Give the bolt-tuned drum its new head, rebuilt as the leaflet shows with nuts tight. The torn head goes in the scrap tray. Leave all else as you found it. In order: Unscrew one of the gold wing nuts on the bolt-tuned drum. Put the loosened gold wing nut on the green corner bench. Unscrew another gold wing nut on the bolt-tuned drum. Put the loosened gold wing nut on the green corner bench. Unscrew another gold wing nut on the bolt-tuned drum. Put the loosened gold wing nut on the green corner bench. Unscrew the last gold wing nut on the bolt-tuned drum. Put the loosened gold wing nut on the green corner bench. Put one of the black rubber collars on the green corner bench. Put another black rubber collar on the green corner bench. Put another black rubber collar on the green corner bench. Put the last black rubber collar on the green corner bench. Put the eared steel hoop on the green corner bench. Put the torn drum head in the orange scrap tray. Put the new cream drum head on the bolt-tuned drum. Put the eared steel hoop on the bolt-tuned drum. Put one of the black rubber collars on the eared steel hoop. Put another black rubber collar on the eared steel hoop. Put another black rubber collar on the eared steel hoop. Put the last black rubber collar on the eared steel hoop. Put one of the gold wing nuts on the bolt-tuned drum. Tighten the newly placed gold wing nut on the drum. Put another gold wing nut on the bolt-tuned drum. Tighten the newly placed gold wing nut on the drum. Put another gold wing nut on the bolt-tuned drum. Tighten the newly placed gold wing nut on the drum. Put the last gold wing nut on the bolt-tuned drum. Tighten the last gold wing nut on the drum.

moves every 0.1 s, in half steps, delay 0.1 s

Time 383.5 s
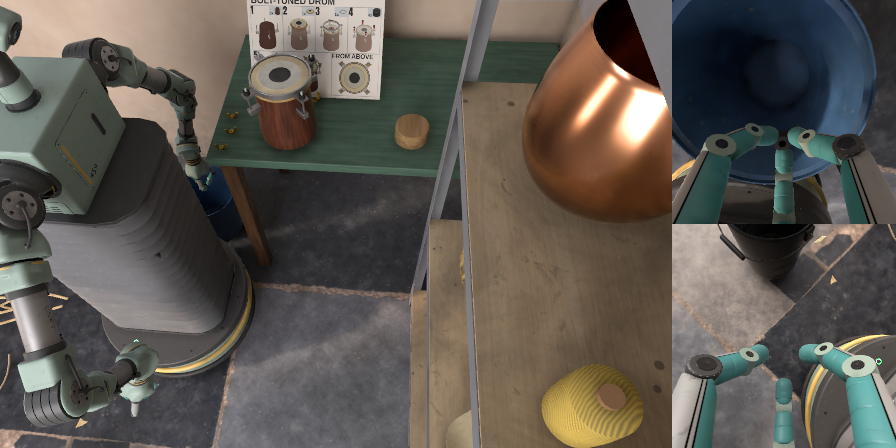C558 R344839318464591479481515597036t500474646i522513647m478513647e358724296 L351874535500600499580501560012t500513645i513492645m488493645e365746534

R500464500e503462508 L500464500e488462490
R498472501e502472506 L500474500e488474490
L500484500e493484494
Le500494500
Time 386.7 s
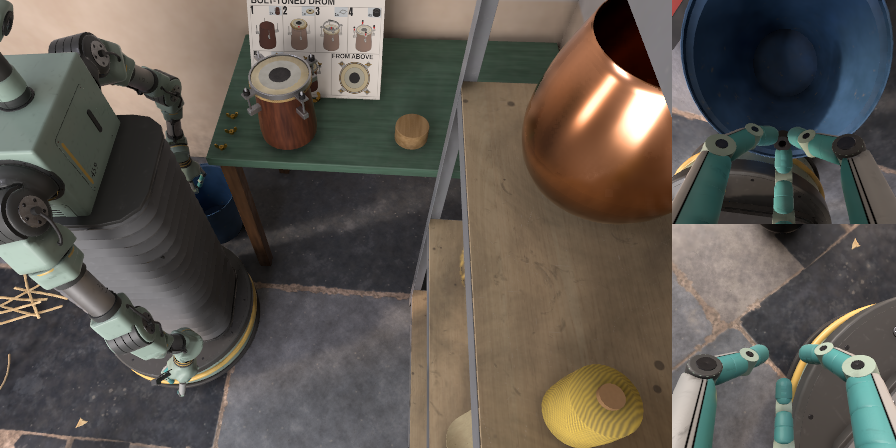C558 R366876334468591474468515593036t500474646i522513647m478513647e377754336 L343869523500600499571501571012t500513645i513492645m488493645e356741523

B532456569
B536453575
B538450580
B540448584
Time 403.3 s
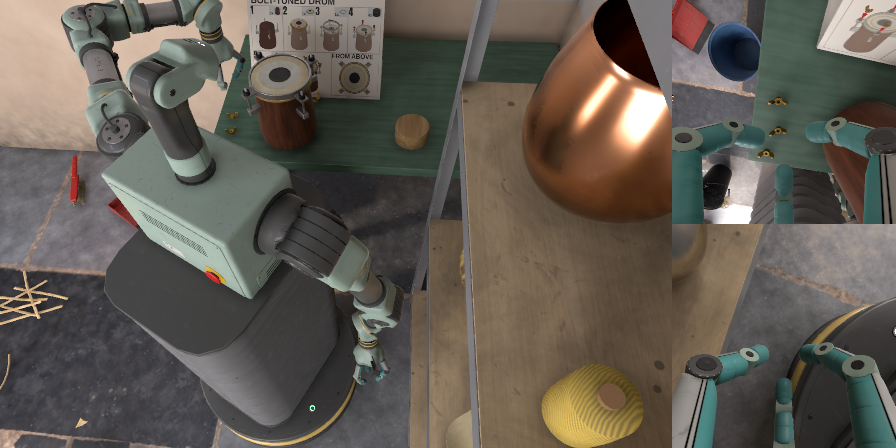C558 R512876342503591458405515527036t500474646i522513647m478513647e517754352 L409735521499600500587501549042t500533638i524486632m477487632e351662483

L490560497502566499500t500495496i494503497m505503497
L492560496502566499500t500501499i500500499m499500500
L495560498502564499500t500500499i502499500m498498501
L497558497500562500500
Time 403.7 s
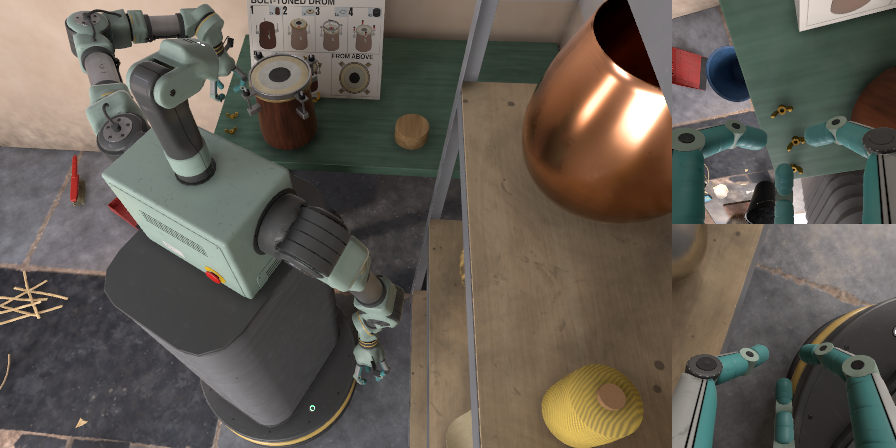C558 R512876342503591458405515527036t500474646i522513647m478513647e517754352 L407746521499600501599501511039t500530633i522487631m477487631e351666484

L499554496500558500500i503499501
L499546496500552500500t500499500
L499540496500546500500
L499536498500540500500
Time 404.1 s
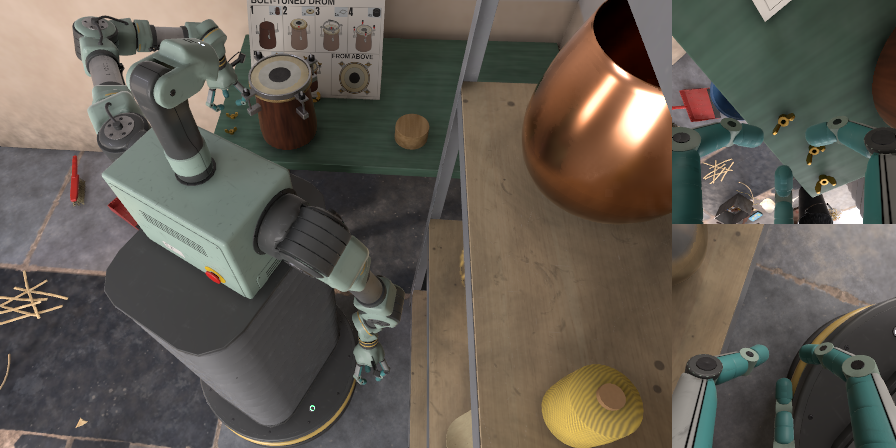C558 R512876342503591458405515527036t500474646i522513647m478513647e517754352 L407756521499600501597501477043t500530633i526485632m475485632e353670485

L501530497500534500500
L501524497
L501516497502510499500
hold
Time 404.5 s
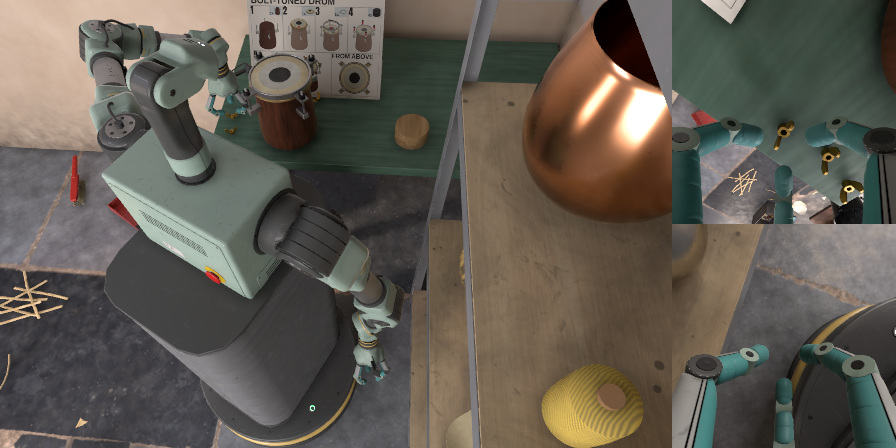C558 R512876342503591458405515527036t500474646i522513647m478513647e517754352 L407761521499600500591501459043t500530633i526485632m475485632e354672485

L501502497
hold
hold
L497510499497500499500t500491500i493504501m507504501
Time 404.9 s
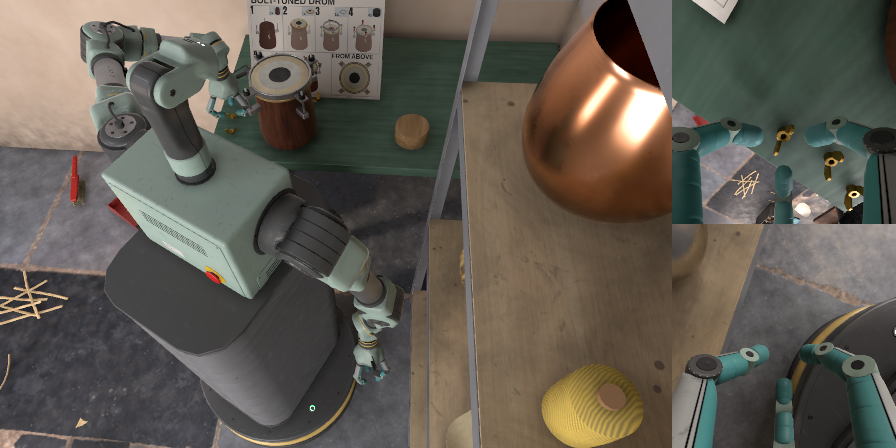C558 R512876342503591458405515527036t500474646i522513647m478513647e517754352 L407763521500600501591501458043t500530633i526485632m475485632e354672485

L495522498t500487500i490505501m510506501
L495534498t500488500i490506500m510506500
L497532497t500491500i490505500
L499522498t500499499i495503499m505503499
